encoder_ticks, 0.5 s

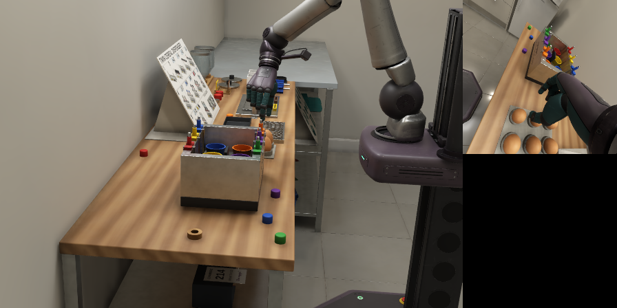R joints -3 23 -37 108 50 77 -132, 427 -66 135, 1 1 -100, 24 97 1, 29, tips 15 15 124, 15 75 125, 6 43 74, -10 41 66, -21 39 60. Torso joints 583. Base. Camera 375 1628 593, 8 -94 -33, -99 -10 3
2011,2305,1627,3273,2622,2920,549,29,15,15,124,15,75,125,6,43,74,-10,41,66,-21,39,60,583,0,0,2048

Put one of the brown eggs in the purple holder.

2065,2376,1632,3295,2684,2875,489,30,15,16,124,15,78,125,6,44,74,-10,41,67,-21,39,60,584,0,0,2048
